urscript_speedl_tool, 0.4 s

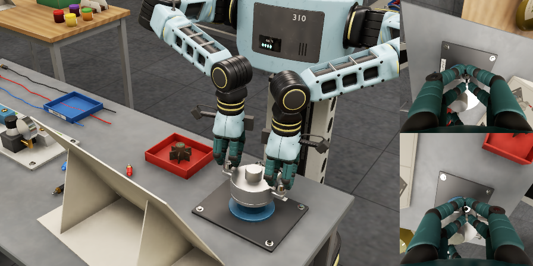R 61 636 911, 0 100 0, 32 0 95, 0, tips 19 -9 130, 19 4 130, -19 8 131, -19 -5 130. L 171 636 826, 0 100 1, -41 1 -91, 0, tips 18 5 129, 19 -8 131, -19 -5 129, -19 8 129. Base. Camera 756, -1 52 85, 100 1 0

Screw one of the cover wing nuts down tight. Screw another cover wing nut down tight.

speedl(in_tool([-0.001, 0.000, 0.000, 0.01, -0.01, 0.66]), a=5) # right
rq_move(255) # right
set_thumb([0.000, 0.000, 0.000]) # right
set_index([0.000, 0.002, 0.006]) # right
set_middle([0.000, 0.000, 0.000]) # right
set_ring([0.000, -0.002, 0.003]) # right
speedl(in_tool([0.000, 0.000, 0.000, -0.02, 0.01, 0.66]), a=5) # left
rq_move(255) # left
set_thumb([0.000, 0.002, 0.003]) # left
set_index([0.000, 0.000, 0.000]) # left
set_middle([0.000, -0.001, 0.003]) # left
set_ring([0.000, 0.000, 0.000]) # left
set_base([0.000, 0.000, 0.000])
